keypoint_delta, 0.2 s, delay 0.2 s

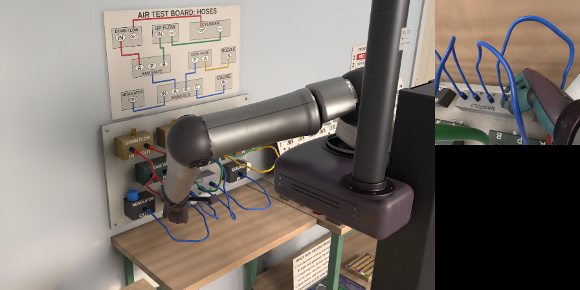R -102 657 1248, 2 10 100, -10 99 -9, 7, tips 15 31 124, 15 63 126, 7 43 74, -10 40 66, -22 39 59. Base. Camera 1604, 0 35 94, 100 0 0

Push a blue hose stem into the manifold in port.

R503499500499505499500496500t500505500i501495500m500500499r500500499l500500500 B500500500
